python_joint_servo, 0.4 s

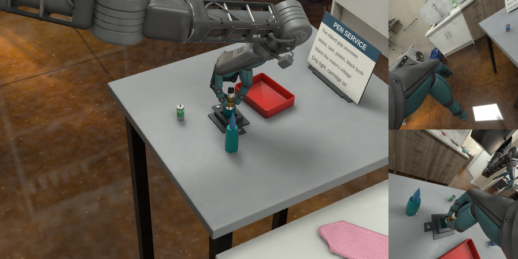R joints 73 60 -89 39 115 -109 -149, 442 -591 62, -3 4 -100, -61 79 5, 10, tips 15 33 124, 24 58 126, 6 58 125, -10 41 65. L joints 19 -8 -55 119 -21 -113 44, 381 -77 137, 0 0 -100, -100 0 0, 96, tips 15 12 123, 21 -106 124, 4 -106 125, -13 -107 122. Torso joints 403. Camera -370 -1308 916, 53 54 -66, 71 -70 -1
right.servo_j([1.274, 1.048, -1.555, 0.674, 2.014, -1.907, -2.608])
right.gripper.move(0.010)
right.move_thumb(0.015, 0.033, 0.124)
right.move_index(0.024, 0.058, 0.126)
right.move_middle(0.006, 0.058, 0.125)
right.move_ring(-0.010, 0.041, 0.065)
left.servo_j([0.326, -0.143, -0.955, 2.080, -0.374, -1.979, 0.765])
left.gripper.move(0.096)
left.move_thumb(0.015, 0.012, 0.123)
left.move_index(0.021, -0.106, 0.124)
left.move_middle(0.004, -0.106, 0.125)
left.move_ring(-0.013, -0.107, 0.122)
torso.move(0.403)

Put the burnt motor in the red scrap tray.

right.servo_j([1.205, 1.166, -1.468, 0.783, 2.155, -1.756, -2.289])
right.gripper.move(0.000)
right.move_thumb(0.016, 0.042, 0.122)
right.move_index(0.023, 0.052, 0.124)
right.move_middle(0.007, 0.054, 0.123)
right.move_ring(-0.010, 0.041, 0.061)
left.servo_j([0.325, -0.144, -0.956, 2.081, -0.374, -1.979, 0.766])
